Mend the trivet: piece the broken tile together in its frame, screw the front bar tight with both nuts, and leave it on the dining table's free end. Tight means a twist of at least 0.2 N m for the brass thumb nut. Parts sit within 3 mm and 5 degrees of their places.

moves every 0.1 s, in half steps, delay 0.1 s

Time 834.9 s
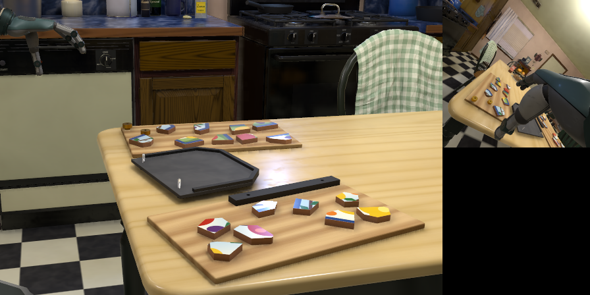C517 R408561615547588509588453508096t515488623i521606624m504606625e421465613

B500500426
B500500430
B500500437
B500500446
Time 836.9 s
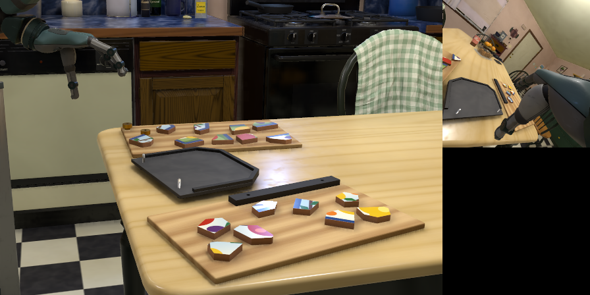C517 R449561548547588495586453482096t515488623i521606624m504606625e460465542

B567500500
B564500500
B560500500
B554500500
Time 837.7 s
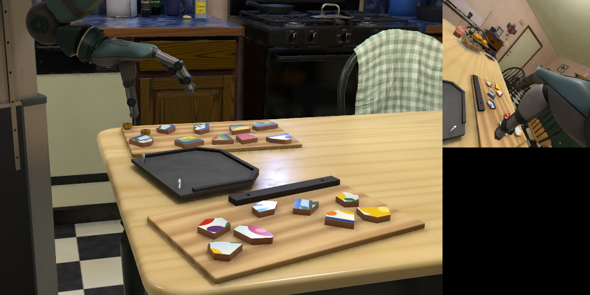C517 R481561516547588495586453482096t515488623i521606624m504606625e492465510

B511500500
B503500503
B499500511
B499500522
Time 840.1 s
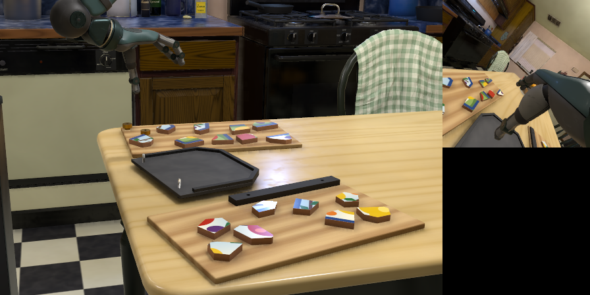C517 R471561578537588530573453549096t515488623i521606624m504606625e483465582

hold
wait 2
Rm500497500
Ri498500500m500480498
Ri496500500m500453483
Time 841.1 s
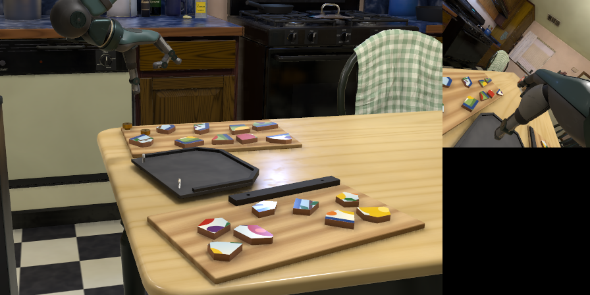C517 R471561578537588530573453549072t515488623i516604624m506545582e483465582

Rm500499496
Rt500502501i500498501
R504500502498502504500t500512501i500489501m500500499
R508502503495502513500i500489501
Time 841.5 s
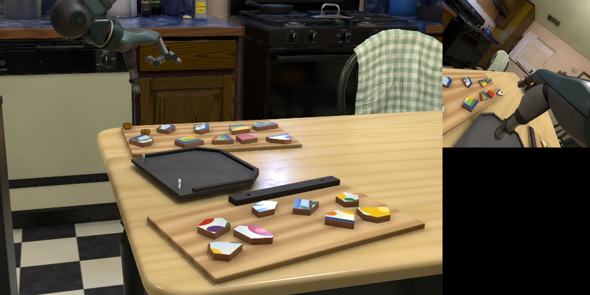C517 R471561578536588530573453549070t515489623i516603624m506543575e484464582

R521506508489508529500t500512501i500487500
R538510514483514548500t500507499i500489500
R555516520483522560500t500506499i500494500
R565522523485530564500t500499499i500497500
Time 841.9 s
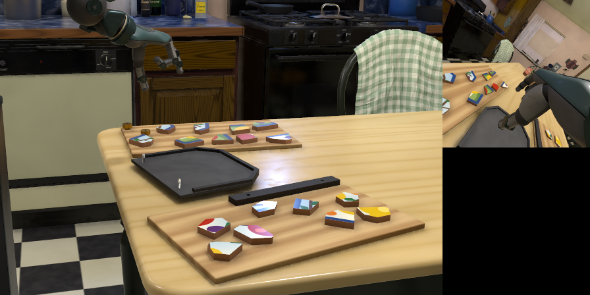C517 R476563580514597520586478546047t515503625i516586625m506543574e487441580

R571524522489540564500t500510500i500487499m500500499
R573526520495550561500t500504500i500499500m500501500
R568526516500558552500t500502500i499500500m500500501
R562526513503562544500t500500499i500506501m500500501
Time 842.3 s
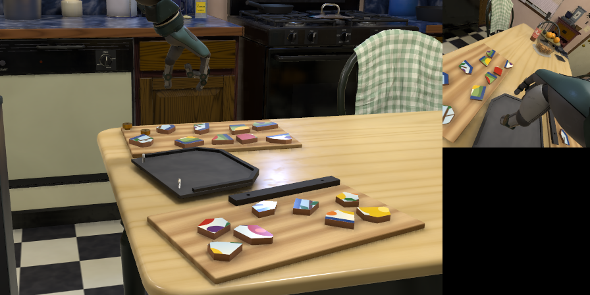C517 R490569585476595517596521516038t515509625i515581625m506544574e487426575

R549520509504558534500t500501500i500502500
R532514502505550524500t500501500
R516508498504534514500
R506504497502516504500
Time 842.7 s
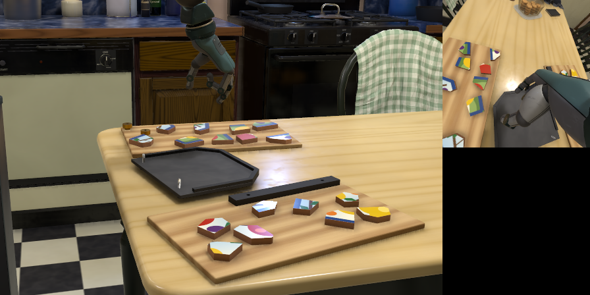C517 R498572588465588533588543479039t515510624i515584625m506544575e489427573

R502502498
R500502498500500500500
hold
hold
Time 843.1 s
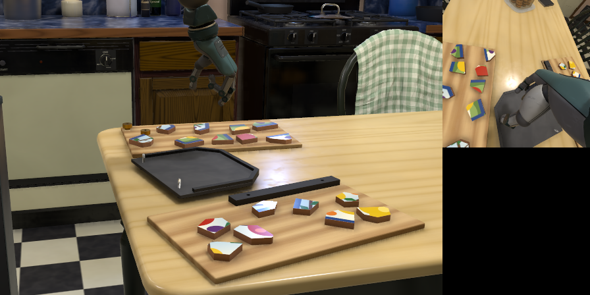C517 R499573588465587535587544476039t515510624i515584625m506544575e489427573

hold
R498500502498494500500
R497504508494484501500
R494510521490462501500
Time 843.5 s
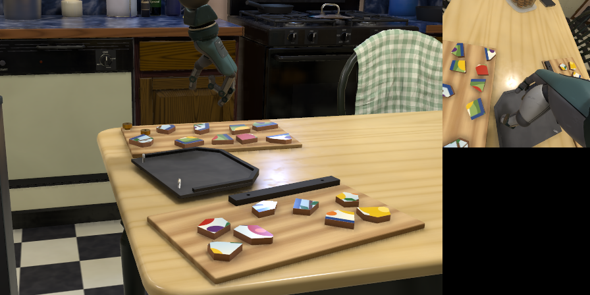C517 R498573589463588531588544480039t515510624i515584625m506544575e489427573

R488518534484442502500
R481526546484428500500
R474532555484420498500
R472534555485416496500
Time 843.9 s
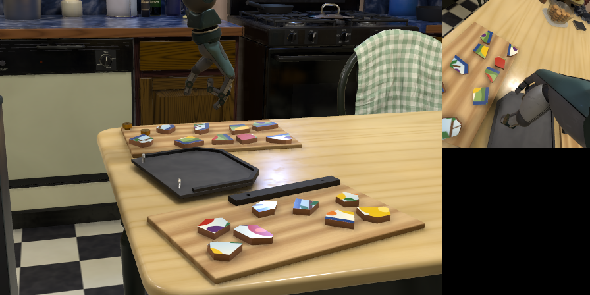C517 R494579596455589500588544520039t515510624i515584625m506544575e485432581

R474530551487420495500
R478522539491434495500
R483514526493450495500
R492506515498472496500
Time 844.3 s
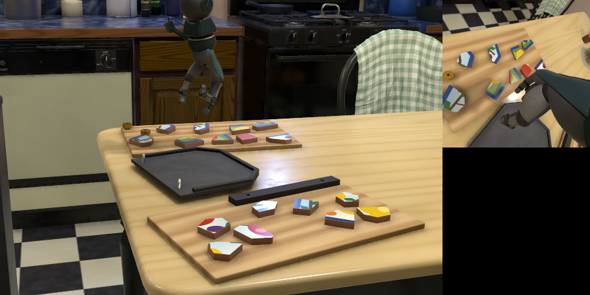C517 R490584604466590473569544557039t515510624i515584625m506544575e480437589

R496502504500490498500
R498500500500498500500
hold
hold
hold
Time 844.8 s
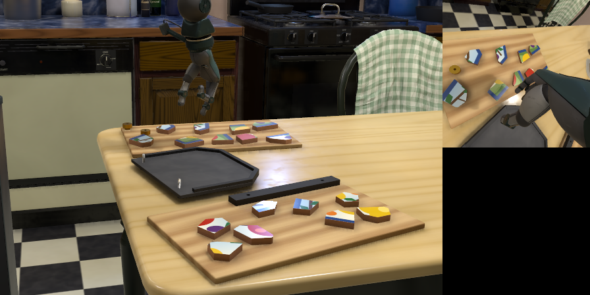C517 R490584604468590471567544560039t515510624i515584625m506544575e479437590

hold
R506500501500506500500
R512500503502514502500
R531500507504528504500
R554500512506544503500
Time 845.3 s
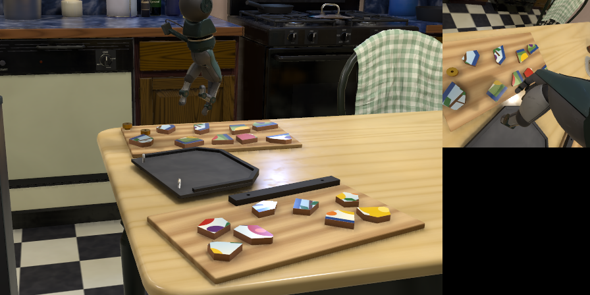C517 R491584605465590474571544556039t515510624i515584625m506544575e480438588

R579500519509556505500
R597500523511562505500
R610498526510564503500
R610500528512562503500
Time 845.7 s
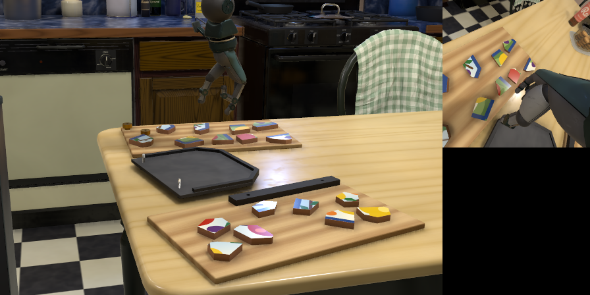C517 R509584610455589497586544525039t515510624i515584625m506544575e485443583

R601500525514560500500
R587500518514556498500
R560500513514544498500
R537500508512532497500
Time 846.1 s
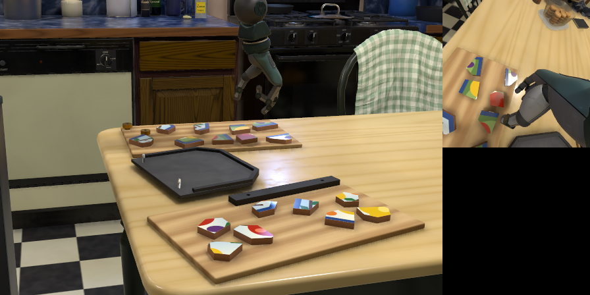C517 R529584617459588524589544491039t515510624i515584625m506544575e487449579

R518500502508518497500
hold
R502500498500502500500
hold
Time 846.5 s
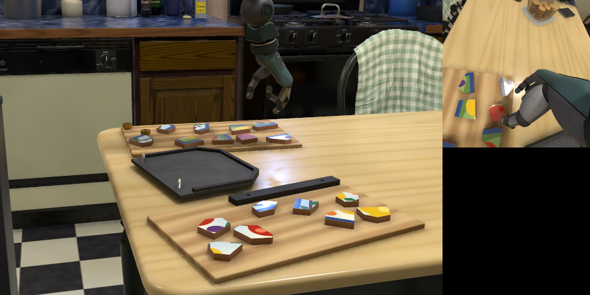C517 R532584618463587532588544482039t515510624i515584625m506544575e488450579

R500500500
hold
hold
R500498496498496500500
R501498488496490498500
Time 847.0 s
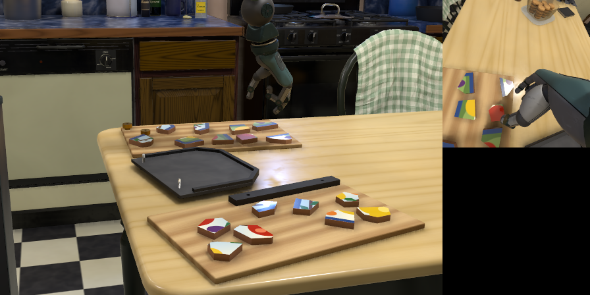C517 R533584617463587531588544483039t515510624i515584625m506544575e488450578

R502496466494480499500
R506494443490472497500
R506490415488468497500
R506488393488468497500
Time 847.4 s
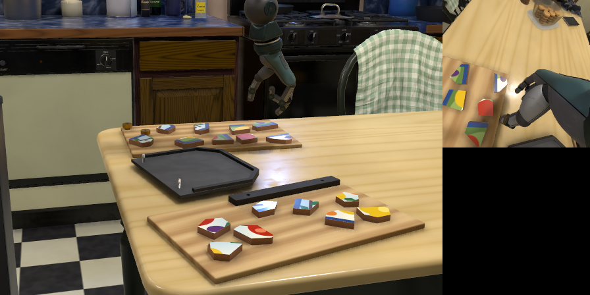C517 R533583605460590518591541496039t515510624i515584625m506544575e491447573

R507486382487470495500
R506488377487472495500
R506488375487472495500
R508486374487472495500
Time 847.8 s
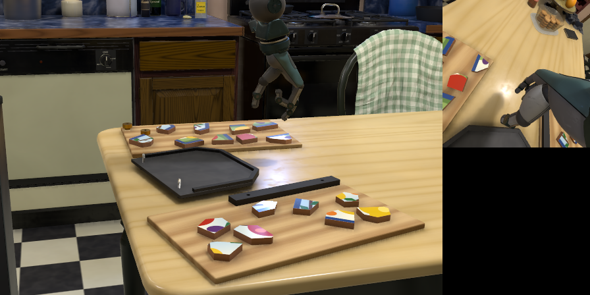C517 R535580579461592501592538512039t515510624i515584625m506544575e496440560

R506488375487472495500
R506488375487474493500
R504488373487474491500
R506486373485476492500
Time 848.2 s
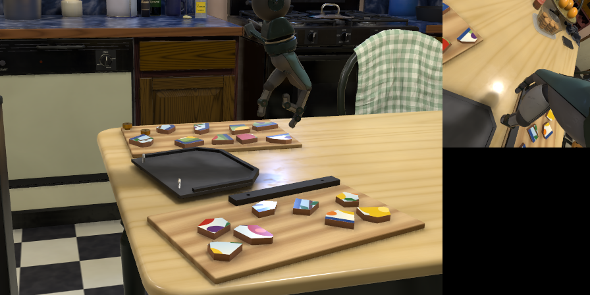C517 R536577552468593485590535527039t515510624i515584625m506544575e500435545

R504488373485476490500
R506488373483476488500
R504488373482478486500
R502488373480478484500
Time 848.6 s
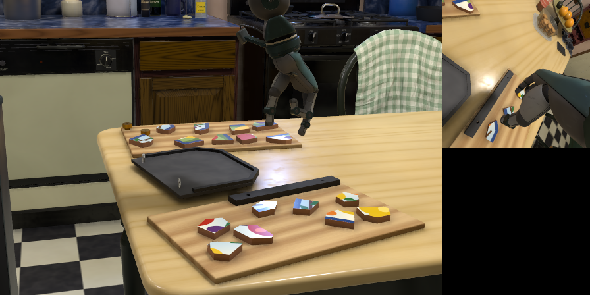C517 R538575525480593469587531538039t515510624i515584625m506544575e500432528

R501490383478478480500
R498492398475478479500
R497494424478482480500
R499496452482486484500
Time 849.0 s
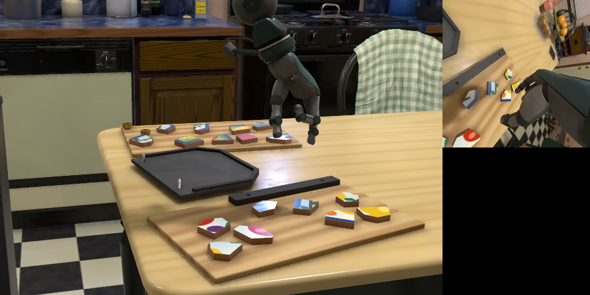C517 R539573504499588453585526546039t515510624i515584625m506544575e498431516

R497500476489492491500
R499500488496496496500
R500500496
hold
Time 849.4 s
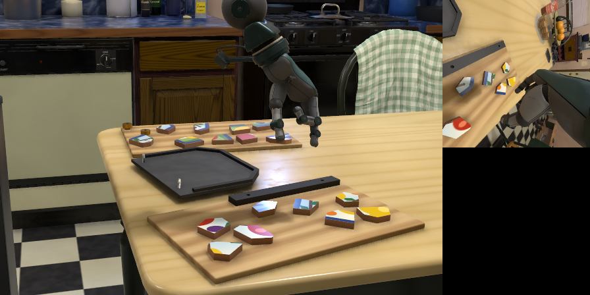C517 R539573501505586449584524548039t515510624i515584625m506544575e498432514

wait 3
R502500498502504502500
R504500496507508507500
R511498487514522517500
R518498478523536526500
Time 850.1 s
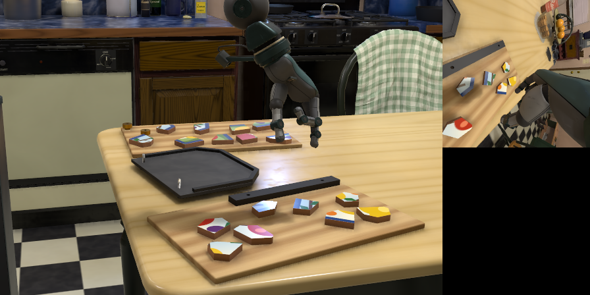C517 R539573500499587451585526545039t515510624i515584625m506544575e498432513

R524498467527548527500
R528498459527558525500
R529498452524564519500
R529500450522568514500
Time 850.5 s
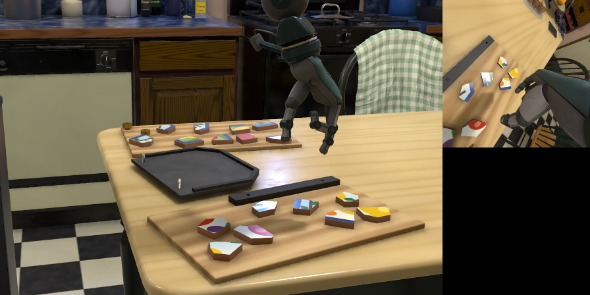C517 R543573493468592476591537517039t515510624i515584625m506544575e497435508

R523500455519568508500
R518500462517566506500
R511500471512556503500
R508500481508540501500
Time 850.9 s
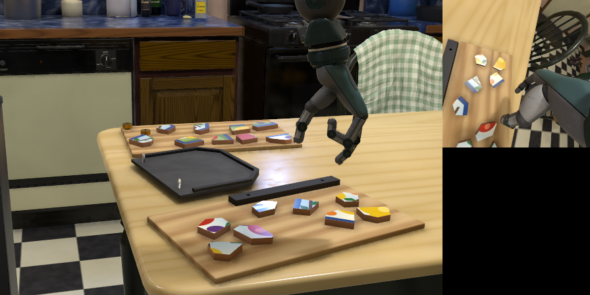C517 R547573486458590508588543478039t515510624i515584625m506544575e496441502

R503500490504522500500
R502500496502508500500
hold
hold
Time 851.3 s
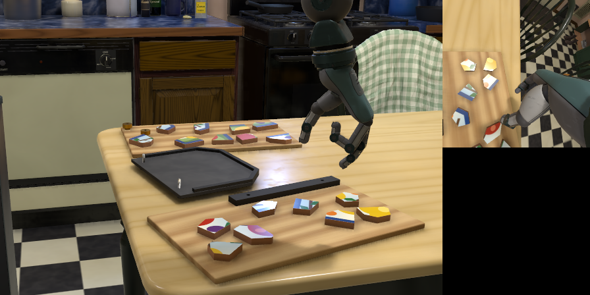C517 R548573484459590516583544467039t515510624i515584625m506544575e495442501

hold
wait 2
R500494500
R500486500
R498476502
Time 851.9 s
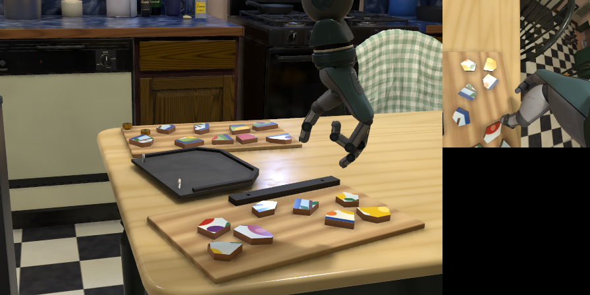C517 R548571484459590516584544467039t515510624i515584625m506544575e495440501

R497472508500502498500i500499500
R491480525502504498500t500508500i500491500m500500499
R483490546502506496500t500503500i500497500
R474498575502504496500t501511499i501489499m500500498
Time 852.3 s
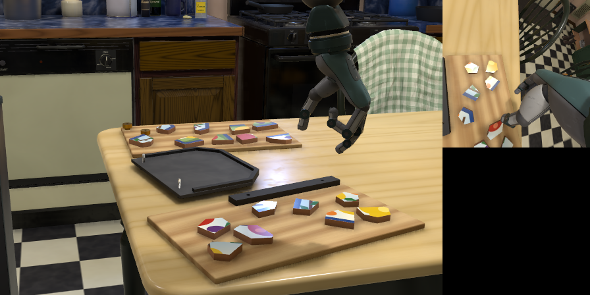C517 R546567490462591518584542465032t515514624i515578625m506544574e495434504

R465500601504502496500t500499500i500502500m500500501
R461500617503500494500m500500501
R460498623503498494500
R458500628503494494500
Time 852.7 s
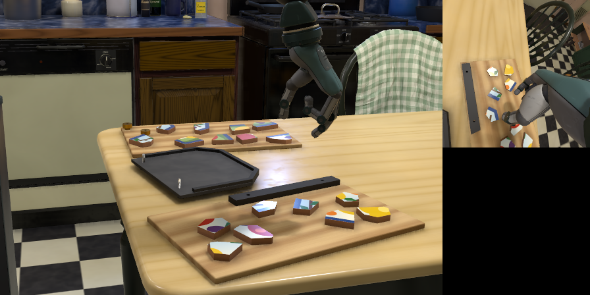C517 R538567513466592520585539466033t515514624i515580625m506544574e497426516

R456500628505492493500
R456500628505492491500
R458500630505490491500
R458500630507488489500
